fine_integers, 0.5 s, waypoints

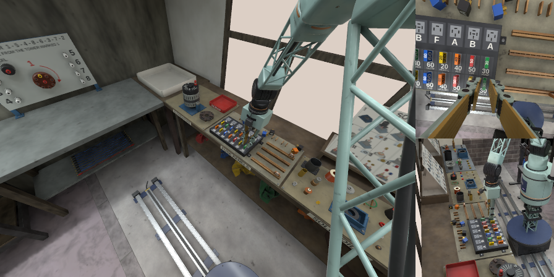R 585 496 67, 0 0 -100, -3 -100 0, 22. Base. Camera 35 266 711, 47 48 -74, 71 -70 0
58537,49553,6706,-31385,452,-9,2244,0,0,0

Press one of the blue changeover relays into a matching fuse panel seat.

67786,48489,8185,-30324,8720,-646,4232,1,-18,1
